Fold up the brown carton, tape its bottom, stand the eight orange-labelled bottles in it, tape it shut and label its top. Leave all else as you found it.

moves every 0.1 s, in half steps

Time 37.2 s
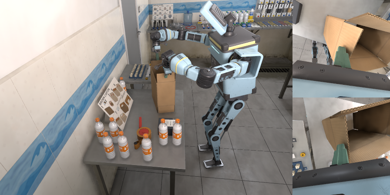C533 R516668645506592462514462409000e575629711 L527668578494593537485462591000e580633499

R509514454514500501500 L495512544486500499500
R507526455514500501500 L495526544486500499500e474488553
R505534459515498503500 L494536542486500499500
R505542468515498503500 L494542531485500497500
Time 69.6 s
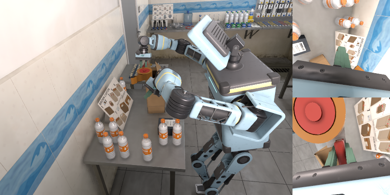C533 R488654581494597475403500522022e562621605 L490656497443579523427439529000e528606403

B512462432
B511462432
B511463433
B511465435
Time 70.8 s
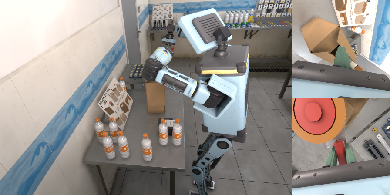C533 R537655655485597479419500559022e617621649 L505656578457579544444439556000e502606480

hold
hold
hold
hold
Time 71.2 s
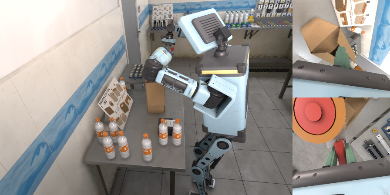C533 R536654655485597479419500559022e617621649 L505656577457579544444439556000e502606480

R498456496502480517500 L501502506493524508540
R497412490509460534500 L500502509485550518540
R498390488513452541500 L500502509482558521540
R498394488517452539500 L501502511485558522540
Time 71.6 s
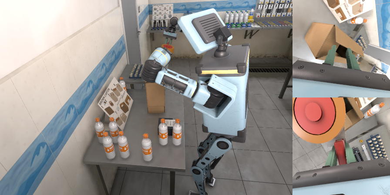C533 R536637653469593480409477533022e621619649 L505656579463579549475440576036e501607479

R497396490518454538500e514474497 L502504512485560522540
R495394491521456539500e511474496 L502504512486560524534
R493394492523458538500e508474493 L502502512488558525500
R491396496525458537500 L502502512489558526500
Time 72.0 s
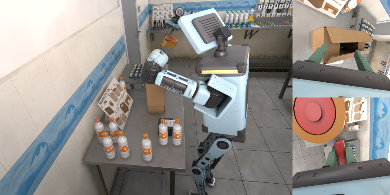C533 R534615652450585482414449496022e623613648 L505656582472578556521448583077e500608477

R473404513529458536500 L501502511490558528500
R449424532532460537500 L501506511493560529500
R428450548534464536500 L500502512495558528500e495506491
R420474558537466534500 L501502513496558530500e496504493
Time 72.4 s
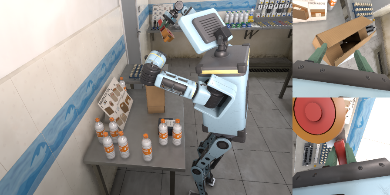C533 R522601659433573485437434458022e616609645 L505657584481576562564461567077e499610475

R418498563540468535500 L502500512497558531500
R422516561540468535500 L502502512498556533500
R431540554543470533500 L502500512499556532500
R442562543545474532500e499552514 L501502511500556534500
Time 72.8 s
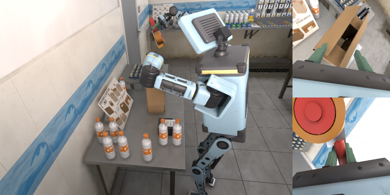C533 R506606671419558489468441426022e607613644 L506658587490573567592482534077e498612474

R458580532547476531500e524568523 L501502511503556535500
R470588521547476531500e536576524 L504506511504552532500
R476592515550478532500e540578519 L504532507502532520500
R479592507551482531500 L501558502502512508486
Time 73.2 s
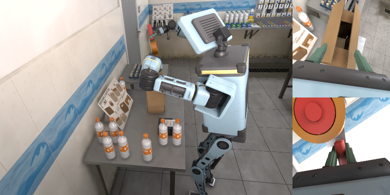C533 R499625676409540492494468405022e614629649 L506662589497571570600500505077e497617474

R481592494552486528500 L499566498501502502500
R484594479550488525500 L498562496500500500478
R493584454535492517500 L499562498e497526506
R499570436515496507500 L497562499e498524508
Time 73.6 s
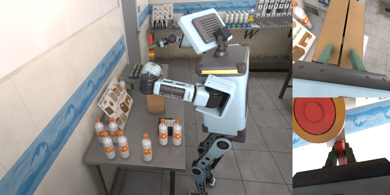C533 R497644669403526496504498400022e621643650 L506674589497570572600501504050e496623474

R501540452505498502500 L498544496
R501514481 L498528496
hold
R498500501
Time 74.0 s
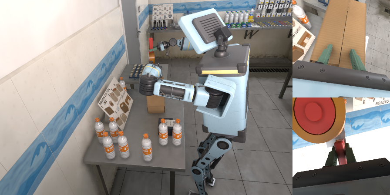C533 R497647665404526496504499400022e624645650 L505676589497569572600500504050e495625474

hold
hold
R498494501503500501500
R496494502
R496494502
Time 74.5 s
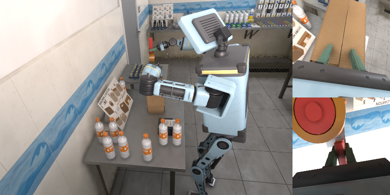C533 R497647665404526496504500400022e624645650 L505676589497569573600500504050e495625474

hold
hold
hold
R498496488
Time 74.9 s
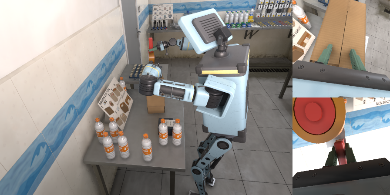C533 R497647665404526496504500400022e624645650 L505676589497569572600500504050e495625474

R498496476
R500498470
R501498472
R501498477
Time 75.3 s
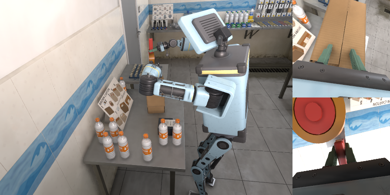C533 R497647658403526496504500400022e625644651 L505676589497569572600500504050e495625474

R499498482
R499498489
hold
hold
hold
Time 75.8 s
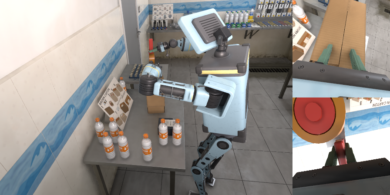C533 R497647657403526497504502400022e626643651 L505676589497569572600500504050e495625474

R499498494
R500496491e503492501
R499488489
R498478492497500499500
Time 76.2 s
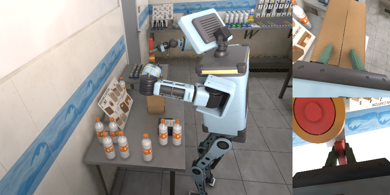C533 R497645656404526497504502400022e626642651 L505676589497569572600500504050e495625474

R498472492
R498472492498498501500
R498472492
R498472492
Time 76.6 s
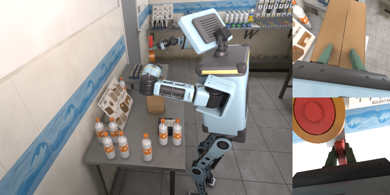C533 R497639655403526497504504400022e626640651 L505676589497569572600500504050e495625474

R498472492498500501500
R497470490
R497466490500498500500
R498464488503498501500
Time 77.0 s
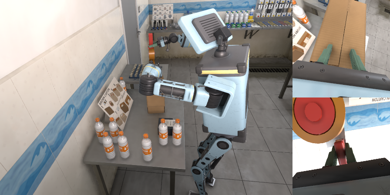C533 R497633654404526498504507400022e625638651 L505676589497569572600500504050e495625474

R497468479505500502500
R500474470507500501500
R501490468510500501500
R499502469510500501500
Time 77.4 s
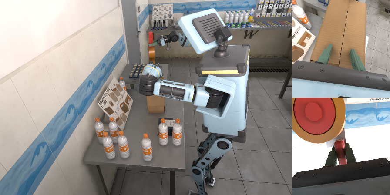C533 R497629647403525499504512401022e624636651 L505676589497569572600500504050e495625474

R499510469510500501500
R500510470509500500500
R499510482506500499500
hold
